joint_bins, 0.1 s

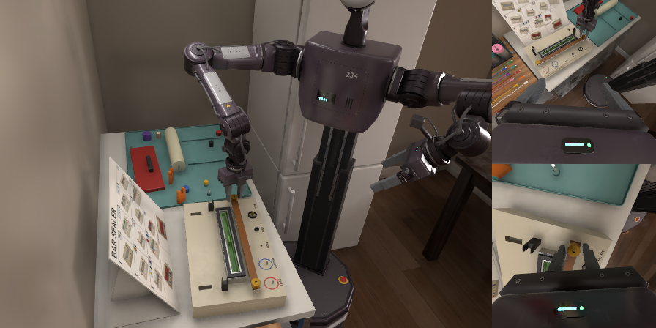R joints 93 53 -118 114 -66 -9 -89, 398 -225 977, 0 0 -100, -85 52 0, 33. L joints 138 66 -126 102 -63 54 49, 469 218 1288, -2 -67 -74, -100 3 0, 110. Torso joints 877. Base. Camera 1320 236 1830, -75 -34 -57, -46 89 6

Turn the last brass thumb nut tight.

131 127 125 128 129 129 84 77 128 128 128 128 128 128 128 255 128 128 128 128
